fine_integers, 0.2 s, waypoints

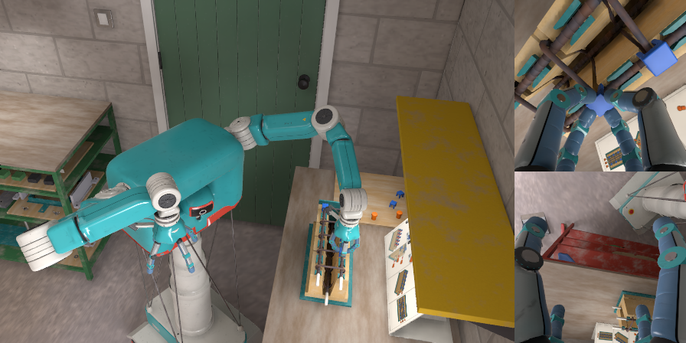R 322 -266 369, 0 1 -100, 0 100 1, 126, tips 0 -73 123, 72 0 123, 0 72 123, -72 0 123. L 539 232 153, 0 -2 -100, -56 83 -1, 16, tips 0 15 122, 15 0 123, 0 -15 123, -15 0 123. Base. Camera 1027 -716 1287, -53 58 -62, 73 69 1
32223,-26647,36871,13,-31370,-151,12610,0,-7256,12321,7239,0,12327,0,7240,12327,-7240,0,12327,53890,23155,15285,9199,-29943,274,1648,0,1490,12238,1502,0,12278,0,-1498,12258,-1481,0,12311,0,0,0

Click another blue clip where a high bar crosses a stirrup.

32240,-26649,36858,13,-31369,-152,12610,0,-7253,12323,7235,0,12329,0,7235,12329,-7235,0,12329,53891,23185,15116,9194,-29932,270,182,0,1190,12138,1002,0,12078,0,-998,12058,-881,0,12110,-2,2,-6
